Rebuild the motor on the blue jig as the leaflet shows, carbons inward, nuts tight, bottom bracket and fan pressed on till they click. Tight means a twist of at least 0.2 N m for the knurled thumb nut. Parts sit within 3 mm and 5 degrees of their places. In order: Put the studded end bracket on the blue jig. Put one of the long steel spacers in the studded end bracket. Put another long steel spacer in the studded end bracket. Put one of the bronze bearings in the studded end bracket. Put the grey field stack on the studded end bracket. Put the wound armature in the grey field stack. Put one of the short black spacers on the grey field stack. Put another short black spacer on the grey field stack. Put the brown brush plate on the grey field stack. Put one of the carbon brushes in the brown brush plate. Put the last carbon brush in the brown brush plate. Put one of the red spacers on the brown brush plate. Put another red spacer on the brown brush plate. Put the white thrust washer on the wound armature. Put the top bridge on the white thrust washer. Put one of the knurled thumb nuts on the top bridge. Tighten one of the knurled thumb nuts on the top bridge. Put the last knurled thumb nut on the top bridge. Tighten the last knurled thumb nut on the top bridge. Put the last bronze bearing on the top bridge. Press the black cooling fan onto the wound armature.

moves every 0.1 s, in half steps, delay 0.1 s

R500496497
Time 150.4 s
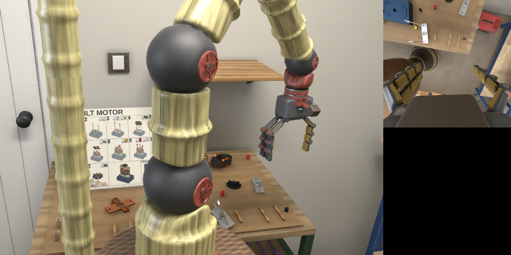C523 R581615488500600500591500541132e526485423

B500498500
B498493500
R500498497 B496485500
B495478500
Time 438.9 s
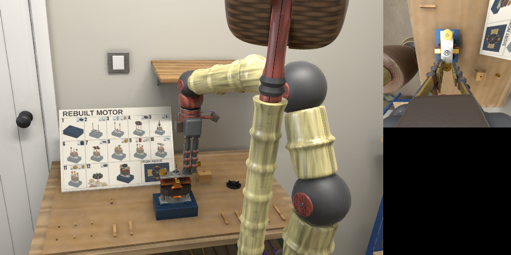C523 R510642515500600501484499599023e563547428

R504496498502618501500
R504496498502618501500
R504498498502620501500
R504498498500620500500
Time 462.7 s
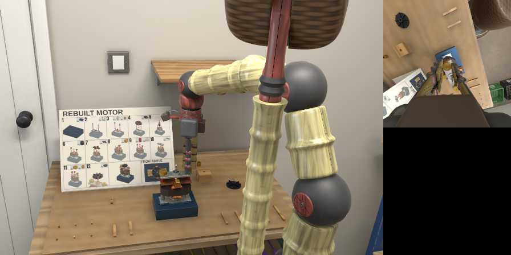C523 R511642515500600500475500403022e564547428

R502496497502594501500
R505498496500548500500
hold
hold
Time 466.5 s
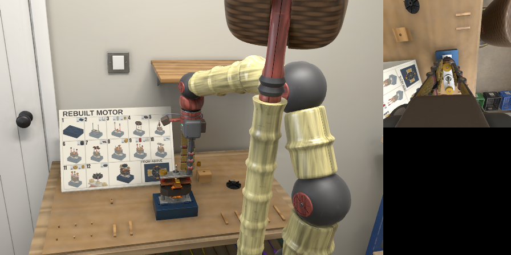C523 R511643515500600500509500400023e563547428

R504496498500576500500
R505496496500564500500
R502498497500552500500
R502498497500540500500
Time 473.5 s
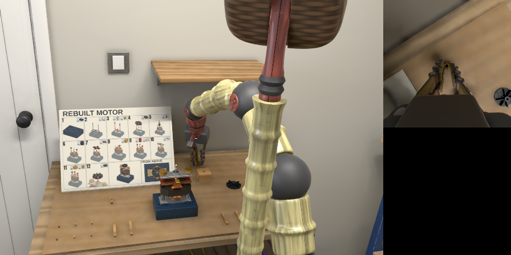C523 R523675590510594533596500471015e550569474

R485444426509488502500
R481436408506484502500
R478438399500482500500
R478438396498480499500
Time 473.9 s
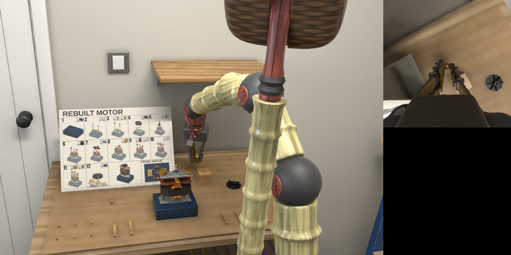C523 R519666576506592539598502479015e553560460

R476438398496480499500
R476436398496480499500
R476434398494480498500
R474432398494480498500
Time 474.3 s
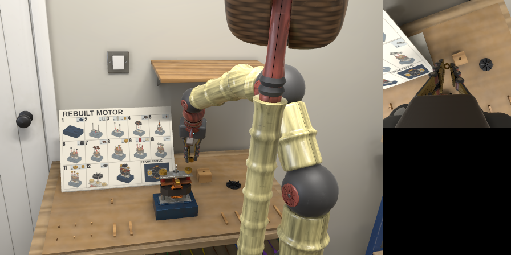C523 R513651551501592539600501496015e560549435

R474430401494480498500
R474432401494482498500
R474432401493482500500
R475436406494482501500
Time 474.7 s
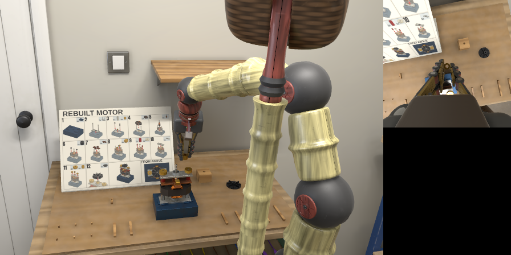C523 R507639532497593537600500508015e566546423

R478444416496484499500
R482458437496488499500
R487472460497492500500
R493486482
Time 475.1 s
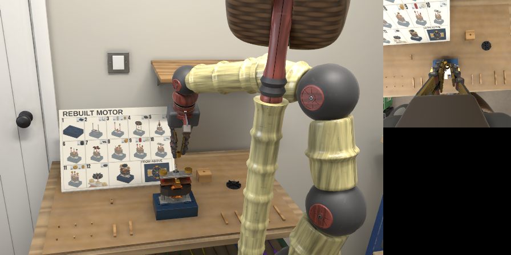C523 R502627515493594535598500520015e573544412

R499494494497498500500
hold
hold
R504508495
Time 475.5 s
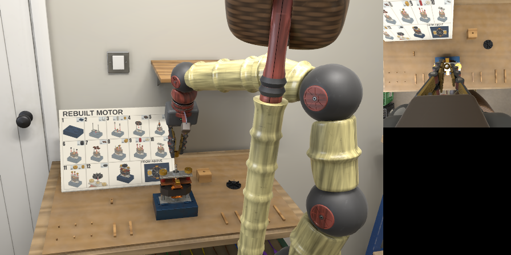C523 R501626513493594533598500522015e573544412

R504522491
R506528489
R506526492
R505520496
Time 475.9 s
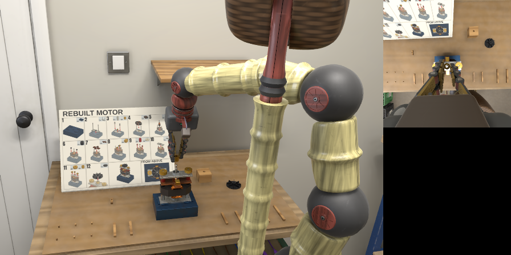C523 R501630511493594533598500522015e573545411

R504514498
R503506500
hold
hold
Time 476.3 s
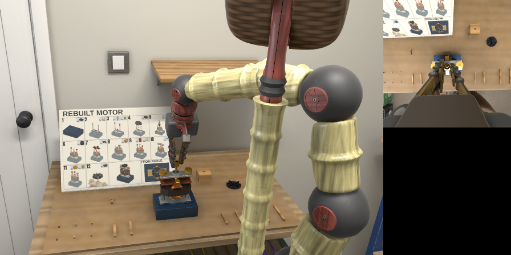C523 R501634511493594533598500522015e573545411

hold
hold
hold
R503498500
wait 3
R503504500
R503512500
R504516501
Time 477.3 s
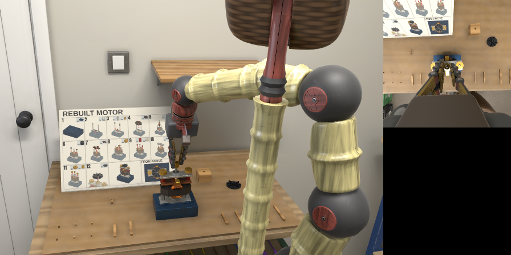C523 R501636511493594533598500522015e573545412

R502512501
R503504500
hold
hold
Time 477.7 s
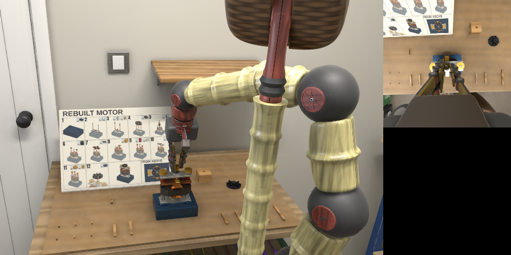C523 R501638511493594533598500522015e572545412

R503496500
R503498500
R503506500
R503514500
R503516500
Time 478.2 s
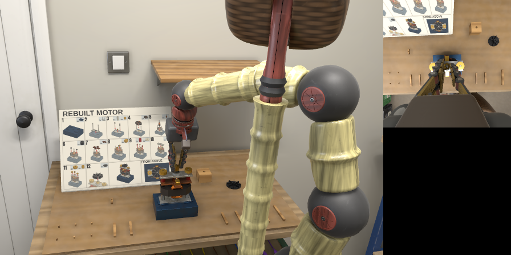C523 R501639511493594533598500522015e572545413

R503514500
R503516500
hold
hold
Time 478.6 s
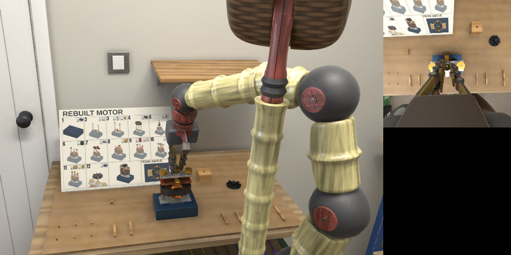C523 R501640511492594534598500522015e572545413

R502506501
R502502501
R502500504
hold
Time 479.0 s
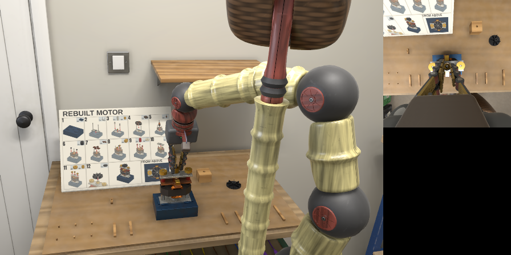C523 R501640511493594533598500522015e572545413

R500500503
R499502502
R498502499
R500502497
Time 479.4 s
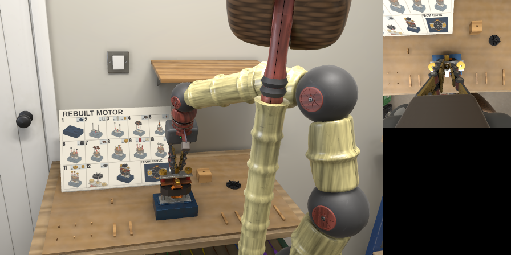C523 R501640511493594533598500521015e572545413

R502502497
R505502496
R507502498
R507502500
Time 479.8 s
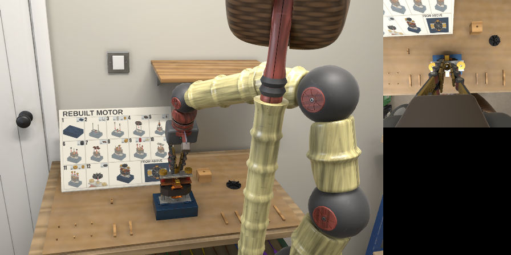C523 R501640511492594533598500522015e572545412

R506502502
R505502504
R502502504
R499502504
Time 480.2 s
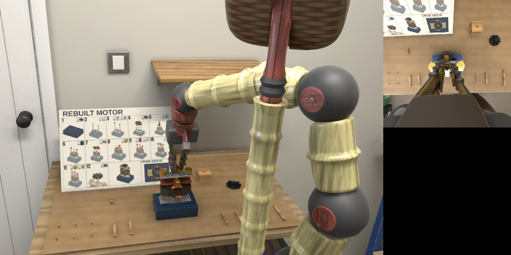C523 R501640511492594533598500522015e572545413

R500504503
R502506501
R503506500
hold
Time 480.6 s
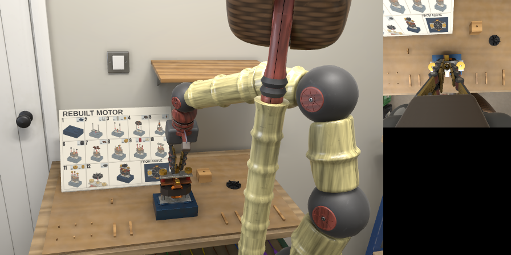C523 R501640511493594533598500522015e572545413

hold
R502500501
R500492503
hold
hold
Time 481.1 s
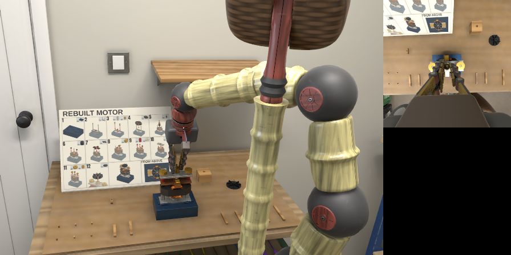C523 R501640511493594532598500522015e572545413

hold
R502498501
R502504501
R502510501
R502514501
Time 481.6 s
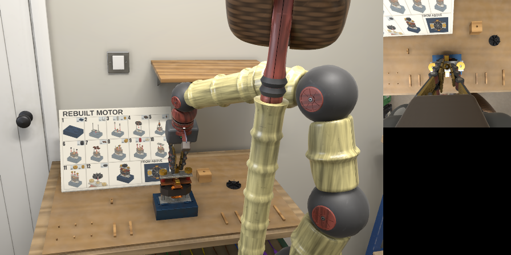C523 R501640511493594533598500522015e572545413

hold
R502514501
hold
hold
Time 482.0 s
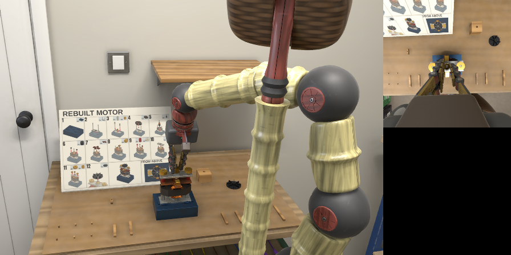C523 R501640511492594533598500522015e572545413

R502506501
R502500501
R503496500
R502492497
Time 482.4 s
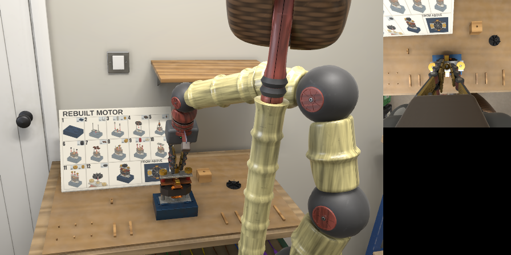C523 R501640511493594532598500522015e572545413

R504492495
hold
hold
hold
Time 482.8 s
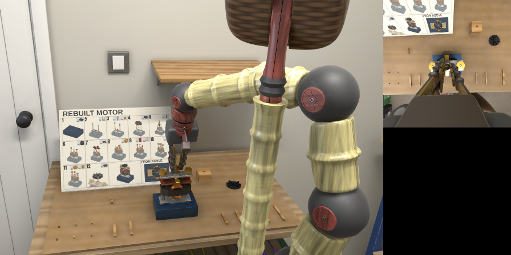C523 R501639511493594533598500522015e572545412

R503502500
R503508500
R503510500
R503508500
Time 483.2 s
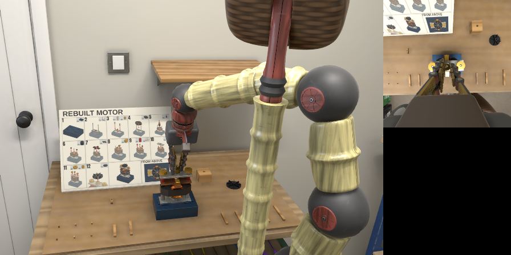C523 R501641511493594533598500522015e572545413

R504504498
hold
hold
R503500500498500499510
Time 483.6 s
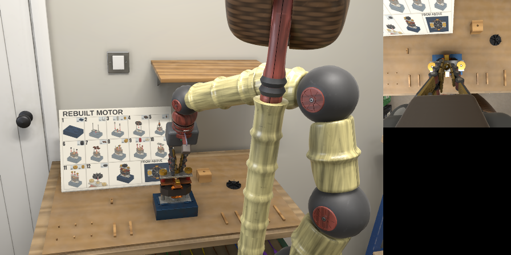C523 R501641511492594533598500522015e572545413

R503496500
R503482500
R504464498
R506452499
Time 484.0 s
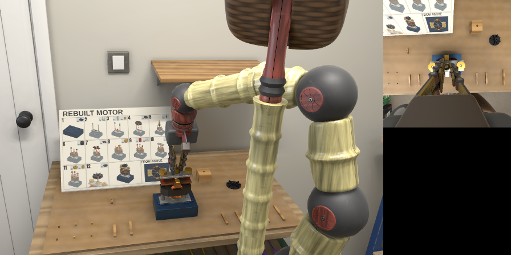C523 R501638511493594532598500522017e573545412

R511450506500500500517
R521460516496500499500
R535472526491500498500
R558482546490500497500
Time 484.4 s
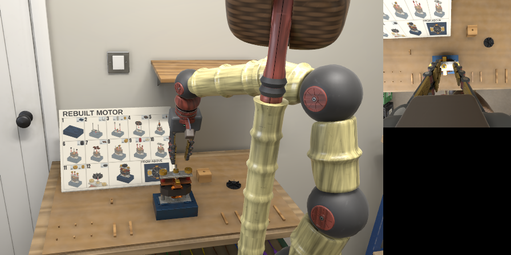C523 R504631513493595530598500522034e573545412

R579492559488500496500
R585516563485500496500
R584540565484500495500
R578562563484500495500
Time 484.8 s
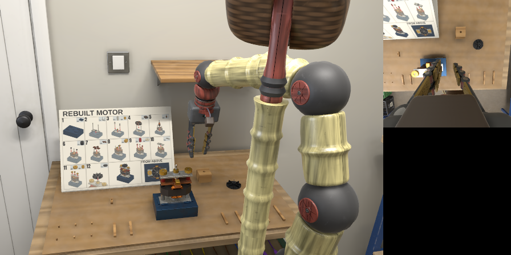C523 R520632525494598520597501522034e570545418

R574576558485502494500
R574582555485502494500
R574580555485500494500
R574578558486500495500
